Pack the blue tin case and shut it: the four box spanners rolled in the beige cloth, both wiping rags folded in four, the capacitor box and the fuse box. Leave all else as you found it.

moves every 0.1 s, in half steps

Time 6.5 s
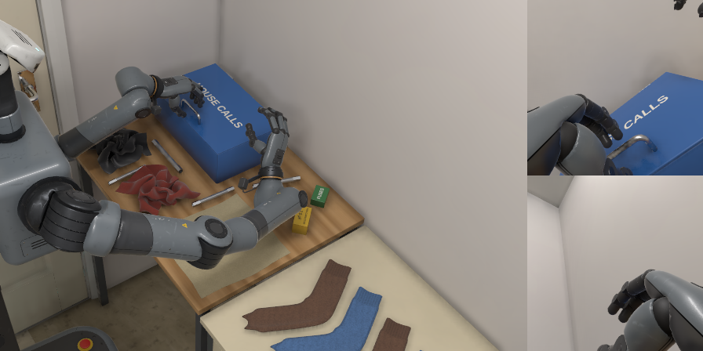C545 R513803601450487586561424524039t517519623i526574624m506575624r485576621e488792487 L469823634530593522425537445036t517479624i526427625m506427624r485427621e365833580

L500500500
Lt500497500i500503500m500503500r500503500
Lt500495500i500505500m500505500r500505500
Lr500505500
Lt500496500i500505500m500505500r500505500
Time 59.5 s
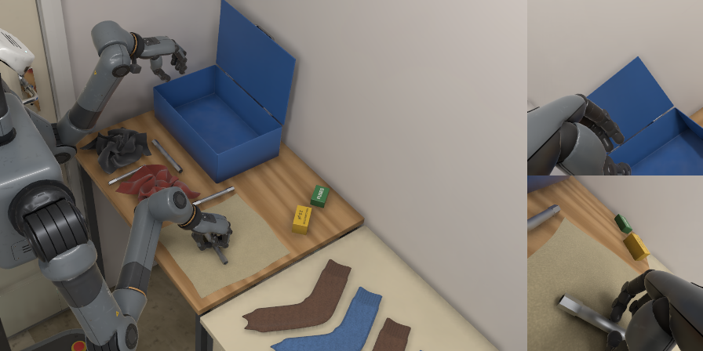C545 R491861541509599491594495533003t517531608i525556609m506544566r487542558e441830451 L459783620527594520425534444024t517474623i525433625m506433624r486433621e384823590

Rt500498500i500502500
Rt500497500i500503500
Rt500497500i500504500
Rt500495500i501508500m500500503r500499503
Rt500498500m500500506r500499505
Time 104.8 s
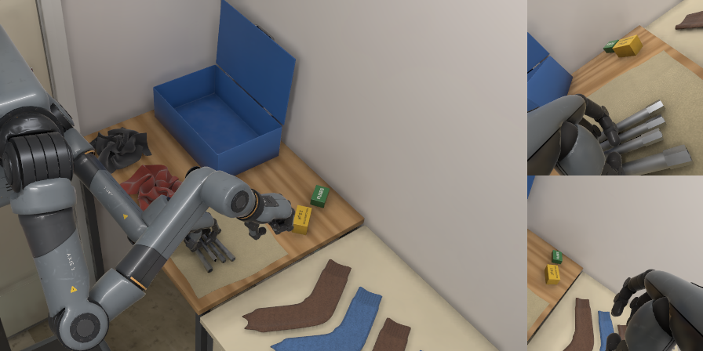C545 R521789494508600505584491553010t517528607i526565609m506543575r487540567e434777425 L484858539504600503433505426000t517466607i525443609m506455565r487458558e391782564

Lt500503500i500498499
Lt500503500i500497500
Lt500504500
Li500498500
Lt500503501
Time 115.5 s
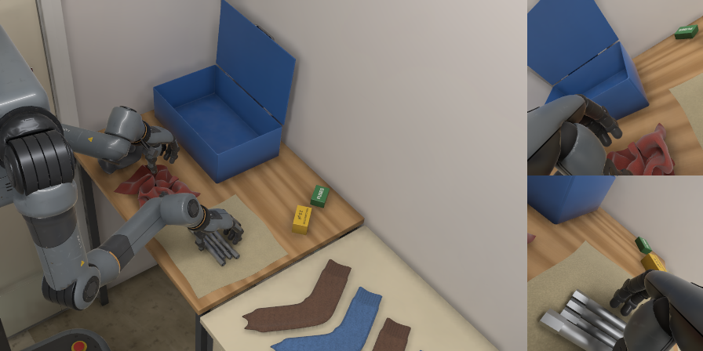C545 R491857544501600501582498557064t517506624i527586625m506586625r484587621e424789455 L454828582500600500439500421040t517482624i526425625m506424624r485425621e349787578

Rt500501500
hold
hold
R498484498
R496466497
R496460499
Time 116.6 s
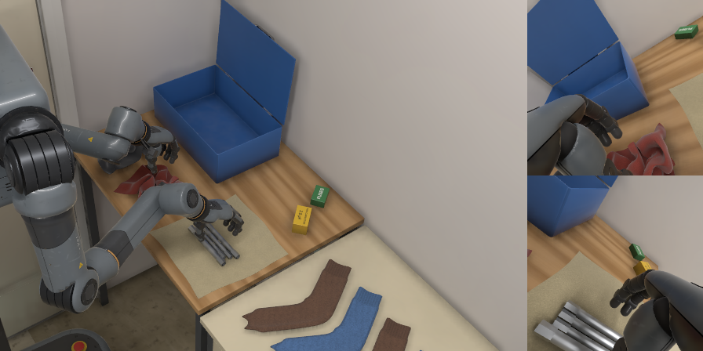C545 R490848544501600501582498557063t517507623i527586625m506586625r484587621e424789453 L454828582500600500439500421040t517482624i526425625m506424624r485425621e349787578

R500498488t500503500i500497500m500497500r500497500 L500504488500502500500t500497500i500503500m500502501r500503500
R500496476t500509500i499492500m500492500r501492500 L503510474500506500500t500495500i500505500m500504501r500505500
R500496465t500512500i499488500m500488500r501488500 L503514460500510500500m500504500
R499496457500498500500t500512500i499488500m500488500r501488500 L502518452500512500500i500501500m500501500
R502494454t500506500i500497500m500497500r500495500 L501520449500512500500t500494499i500503499m500502499
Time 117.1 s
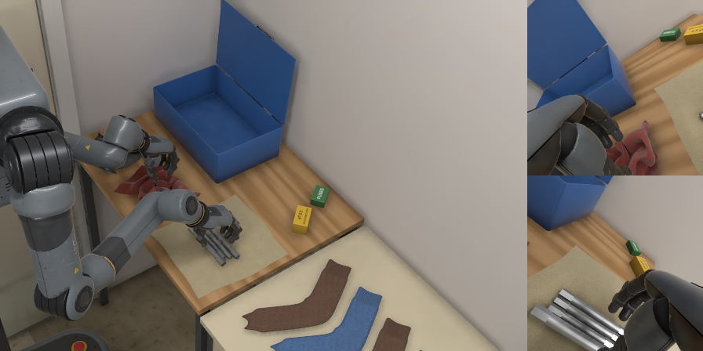C545 R490847536502600501582498557042t517517624i526575625m506575625r485576621e422788447 L455831574500600500433500425032t517477624i526429625m506428625r485429621e349787576

R502494452i500498500m500499500r500495500 L501520449500512500500t500499500i500501500m500501500e503502496
R500494453t500499500i500498500m500498500 L502520452500512500500t500496499i500503500m500502500
R500494453500498500500t500503500i500495500m500495500 L504522452500514500500t500502500i500500501
R498496453t500501500i500499500m500499500 L506526452500514500500
R496500453t500507499i500497499m500499499 L508530455500512498500i500499500
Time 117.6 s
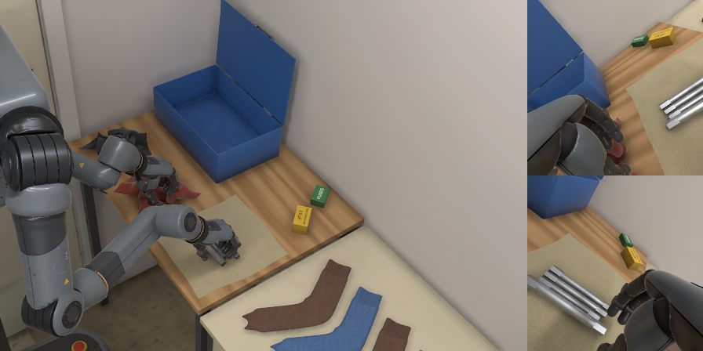C545 R490845523502600502581498558034t517521624i526571625m506571625r485571621e419785436 L455838561500600501425501434028t517475623i526431625m506430625r485429621e351788574

R492506454t499500500i500499500m500499500e487482461 L510532457500510498500
R487510457t500503500i500497500m500498500e484482465 L509534461500510498500
R485518461t500500501i500500501e481486472 L508540467500510498500
R486524465t500503500i500499500 L505544474500508498500
R490526478t500499500i500501500 L502540486
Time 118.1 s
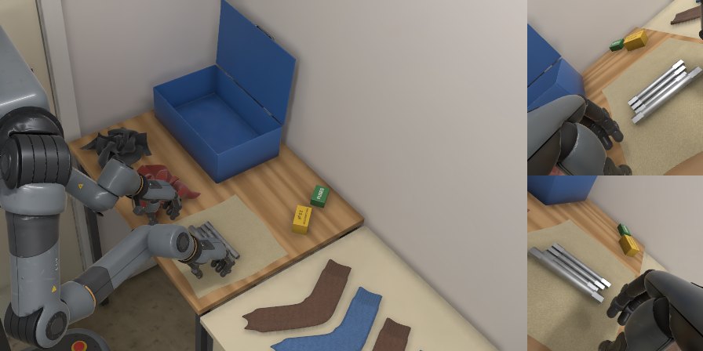C545 R487849512502600502581497558029t517524624i526569625m506570624r485571621e414781428 L458848551502600502419502441029t517476623i526430625m506430625r485429621e354789571

R494524491t500499500 L501530496
R498514498t500499500 L500516500
hold
hold
L500500500
R500500500
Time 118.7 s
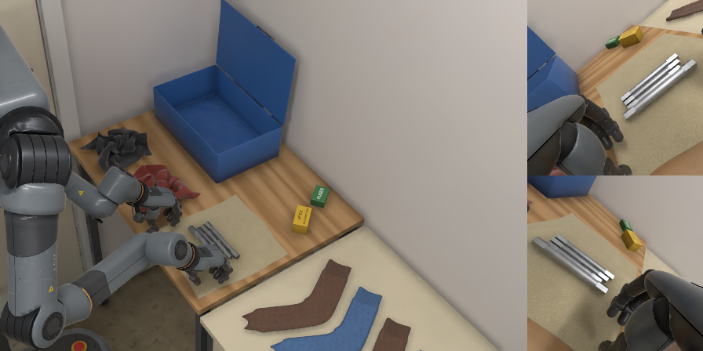C545 R486852511502600501581498558030t517524624i526570625m506570624r485571621e413781428 L458852550502600502419503442029t517476623i526430625m506430625r485429621e355789571

R500504500 L500504500
R500508500 L500508500
R498512500 L498512500
R498516500 L498514498
R498518500 L498516498
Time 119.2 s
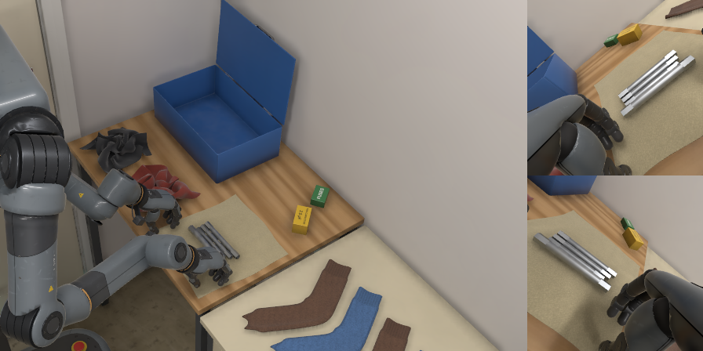C545 R486855510502600501581498558030t517524624i526570625m506570624r485571621e413781429 L458855550502600502419503442029t517476623i526430625m506430625r485429621e355789570

R498516500 L498514500
R498512500 L498512500
R498510500 L498510500
R500504500
hold
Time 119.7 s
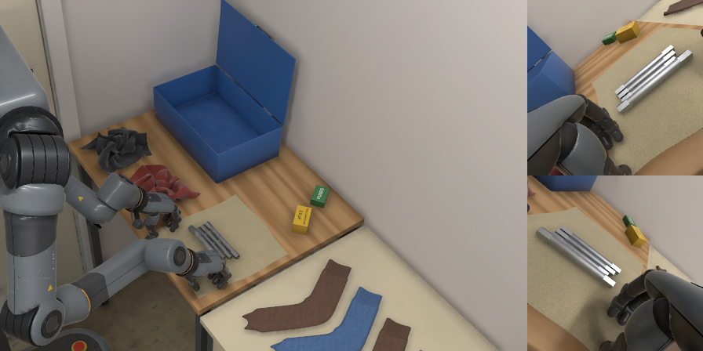C545 R486858510502600501581498558030t516524624i526570625m506570624r485571621e413782430 L457857550502600502419503442029t517476623i526430625m506430625r485429621e355789570

Lt500501501
hold
Rt501503500i500497500m500498500r500497500 Lt500499501i500503500m500503500r500503500
R500504500500500498500t501505500i499495500m500495500r500495500 Lt500495500i500505500m500505500r500505500
R502504500i499495500r500494500 L502504502m500505500r500505500
R504504501t500505500i499494500m500495500r500494500 L504504503t500494500i500505500m500505500r500505500
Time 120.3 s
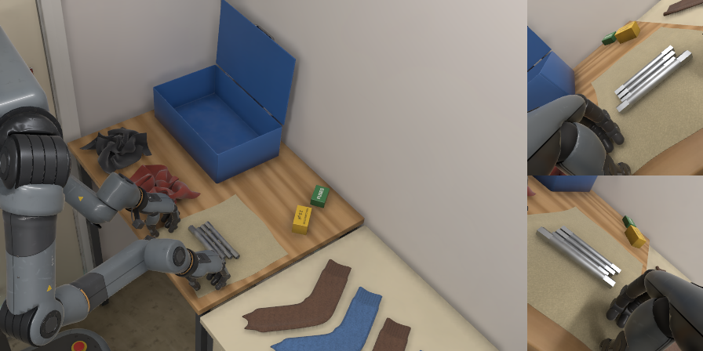C545 R486858510503600501581497558024t517526624i525566625m506566624r486566621e412782430 L457857550502600501419503442023t516473624i525434625m506434625r486434621e355789570

R506504503t500505500i499494500m500495500r500494500 L505504505i500505500m500505500r500505500
R506504503t500505500i499494500m500495500r501494500 L505504505502500498500t501495500i500505500m500505500r500505500e505498509
R506504503t500505500i499494500m500495500r501494500 L503504505t501494500i499505500m500505500r500505500
R506504503502500498500t500506500i499494500m500495500r501494500 L503504507t501494500i499505500m500505500r500505500
Rt500506500i499494500m500495500r501494500 L503504507t500494500i499506500m500505500r500505500
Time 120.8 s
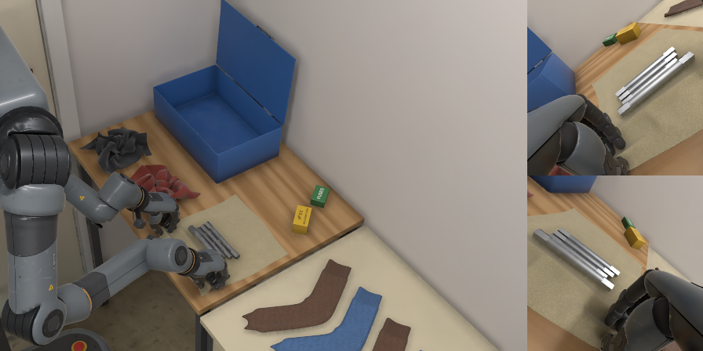C545 R487858511503600503581496558009t516532624i524556625m506558625r487556621e413782431 L458857550503600502419504442008t517466624i524442625m506442625r486442621e356789571

R504504501t501506500i499493500m500495500r501494500 L505506505t500494500i499506500m500505500r500505500
R506504501t501507499i499493499m500495500r501494500 L505504505t500493500i499506500m500505500r500505500
R506504501t500507500i499494499m500495500r501494499 L503506507t500493499i499506499m500505500r500506500
R506504503t500506500m500495500 L503506507500500498500t500492499i499506499m500506500r501506500
Rt500507500m500494500 L503506507t500491499m500506500r500506500
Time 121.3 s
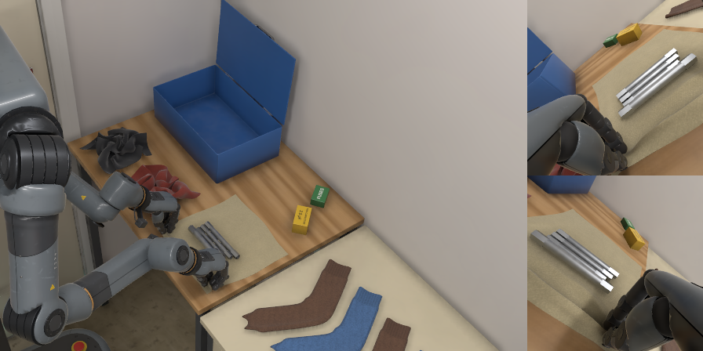C545 R488857512503600503581496558000t516536625i524551625m506551625r487548621e414782431 L459857551504600502419504442000t516462625i524448625m506449625r487450621e357789571

Rt501510497i500495498m500498499r500499500 Lt502485495i499508497m500503498
Rt503521492i499488495m500495497 L501506504t503473490i499515494m500507496
R504506499t505532486i499482492m500492495 Lt505465484i498521491m500510494
R504506499500500498500t505535484i499482491m500491495
R502504498m500491496
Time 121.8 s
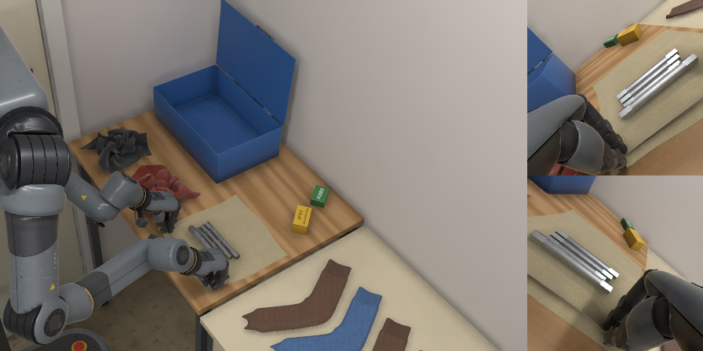C545 R488858512504600503581495558000t516539624i524550625m506550624r487548621e414782431 L460857551504600502419504442000t515460625i524449625m506450625r487453621e357789571

hold
Rt505533485
hold
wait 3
R504498501497500504500 L501500504500500502500
R506492503495500505500 L503492505499500506500
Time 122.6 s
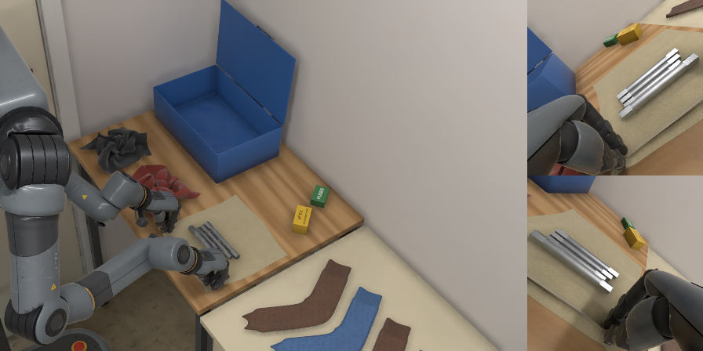C545 R488857512503600502581497558000t516540624i524551625m506550625r487548621e414782431 L460857552503600502419503442000t514460625i524450625m506449625r487453621e357789571

R509484506495500507500 L509484506497500508500
R511478506494500509500 L511478508494500509500
R511478506492500509500 L511476508492500509500
R513478508492500509500 L510478510492500509500
R514478511495500507500 L514480511494500509500
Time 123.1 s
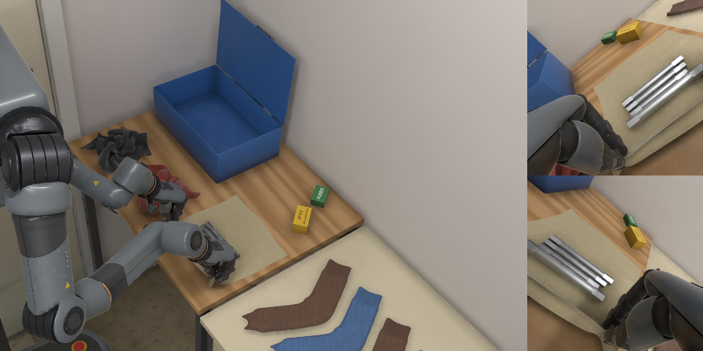C545 R491852514495600497581506558000t516540624i524551625m506550625r487548621e422782431 L462851553496600496419494442000t514460625i524451625m506449626r487453621e360789572

R516480511495500507500 L516482513495500507500
R518484511492500509500 L516482513495500507500
R518486511492500509500 L518486513494500509500t507467485
R520488514494500509500 L520488514494500509500e530494513
R522490514495500507500 L520492514494500509500e531492522
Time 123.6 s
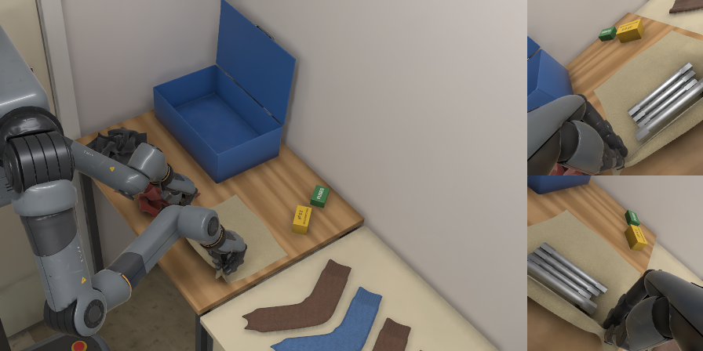C545 R496848518487599491580516558000t516540624i524551625m506550625r487548621e430783435 L468847557487599491420484443000t513459624i523453624m506447626r487453621e366788574

R518492513495500507500 L518492513495500507500e529492521
R512494510495500505500 L513496508495500505500e521492518
R507496505 L505498505e512494512
hold
hold
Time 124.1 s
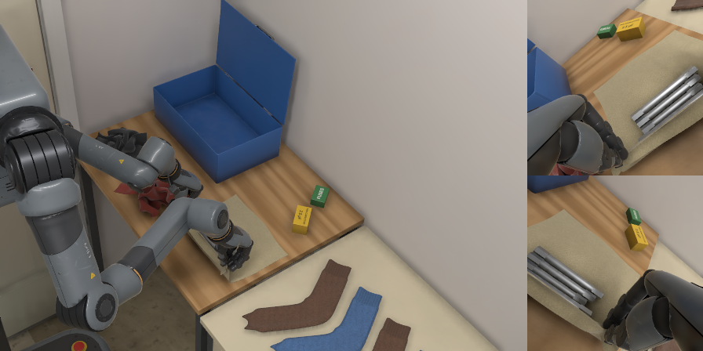C545 R498847519484598488579520557000t516540624i524551625m506550625r487548621e435783439 L470846559483598488420480443000t513457624i523456623m506446627r487453621e371786578

hold
hold
R506502503500500502500 L505500505498500502500
R511500508497500506500 L511500508497500504500
R516500513495502507500 L516500511495500507500
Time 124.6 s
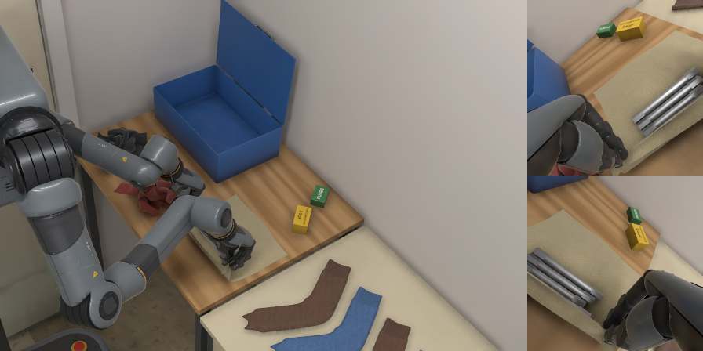C545 R499847520482598487579522557000t516540624i524551625m506550625r487548621e437783440 L471846559482598487421478443000t513457624i523456623m506446627r487453621e372786578

R520502514493502507500 L522502514494500509500e532488514
R522504514492500509500 L524504516494500509500e537484521
R522506516494500509500 L522506516494500509500e535484520
R522510514494500509500e536494527 L520510514492500509500e534484516
R520512514492500509500 L518512513492500509500e532484512
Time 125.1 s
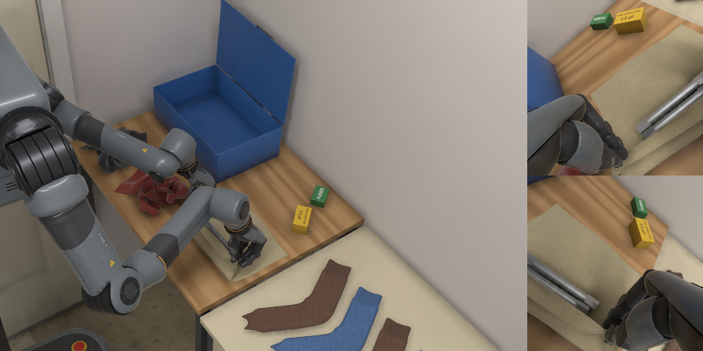C545 R505849524473594481577533555000t516540624i524551625m506550625r487548621e445783448 L477848563473594481423467445000t512456624i523456623m506445627r487453621e382782582

R518514511492500509500 L516514511492500509500e531484510
R514516511494500509500 L514516511494500509500e531484508
R511514508495500507500 L511514508495500507500
R507510505497500506500 L507510505495500505500
R504504503 L504506503
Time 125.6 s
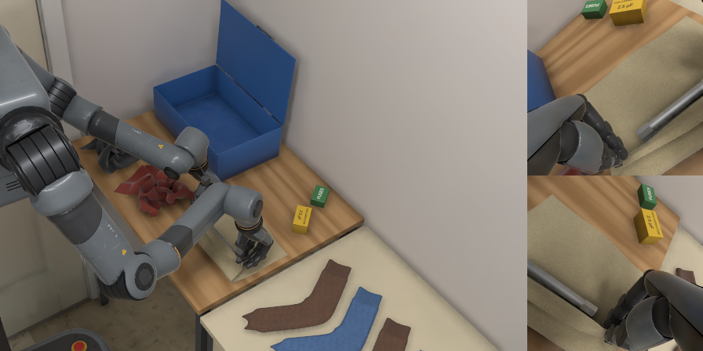C545 R508852526466591476574541553000t515541624i524551625m506551625r487548621e451782455 L480852566466591476426458447000t512456623i523456623m506445627r487453621e389779583

hold
hold
hold
hold
R504502501 L504502503
R508504503 L507502505
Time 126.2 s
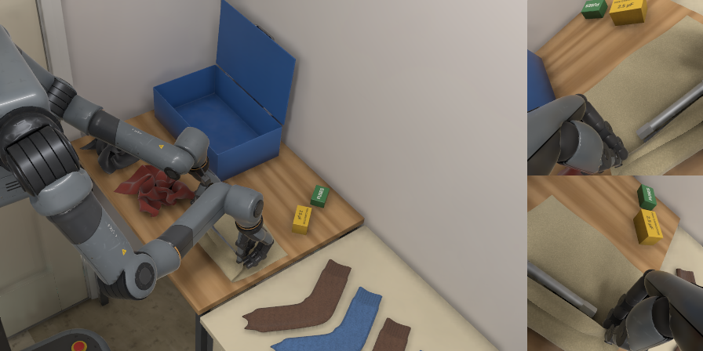C545 R508852526466591476574541553000t515541624i524551625m506551625r487548621e452782456 L480852566466591476426459447000t512456623i523456623m506445627r487453621e390779582

R509504506 L509502508
R509502508 L507502505
L504502503
hold
hold
